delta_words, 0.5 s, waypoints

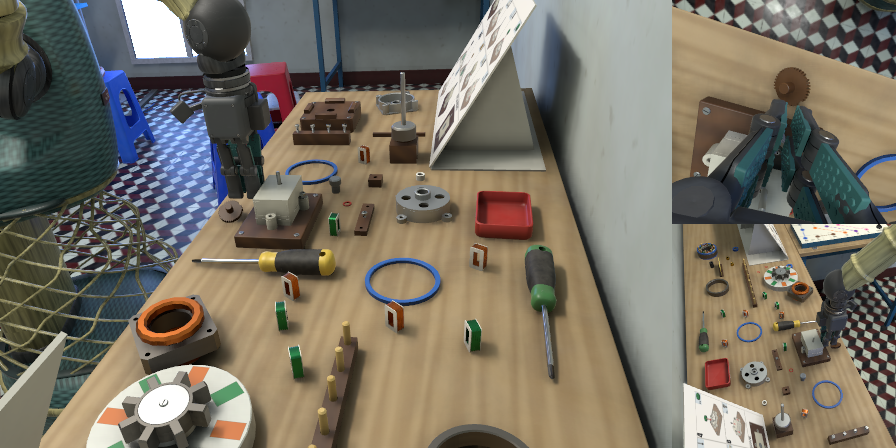R -166 365 754, 0 100 0, 19 0 98, 8. Camera 423, -4 51 86, 100 8 0

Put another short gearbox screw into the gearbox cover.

R up 1 near 1 open 15
